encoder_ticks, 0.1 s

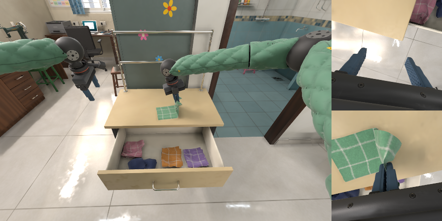R joints 103 25 -112 96 -87 85 -123, 807 -65 895, 4 -24 -97, 18 -95 25, 3. L joints 115 65 -109 119 89 -79 -35, 709 349 1017, 24 0 -97, -97 -3 -24, 81. Torso joints 592. Base. Head 0 39. Camera 149 3 1361, 77 0 -64, 0 -100 0
3220,2336,779,3136,1054,3018,653,3,3352,2786,803,3402,3058,1146,1649,81,592,0,0,2048,2049,2492

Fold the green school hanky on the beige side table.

3222,2333,776,3139,1049,3020,659,0,3352,2787,803,3402,3058,1146,1649,81,592,0,0,2048,2049,2491
